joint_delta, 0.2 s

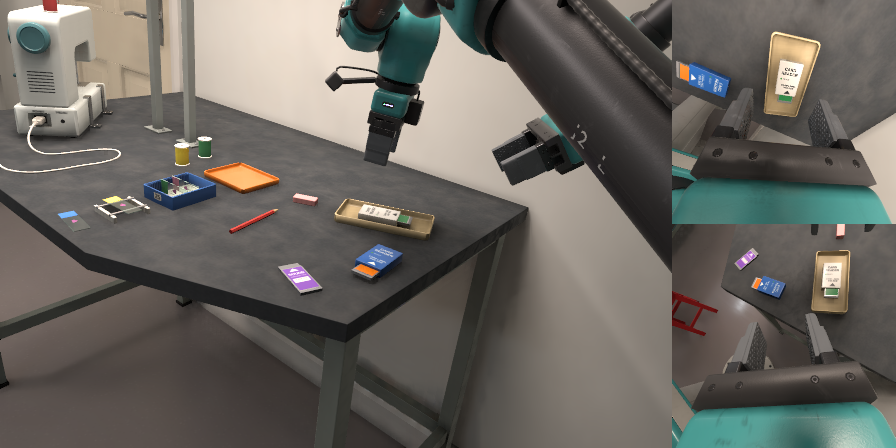R joints 9 21 125 86 27 38, 503 -195 169, 54 60 -59, 74 -67 1, 50. L joints -24 63 58 154 -65 70, 704 -131 139, 10 5 -99, 57 -82 2, 70. Camera 105 485 391, 68 -60 -42, -63 -77 10

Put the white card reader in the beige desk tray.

done
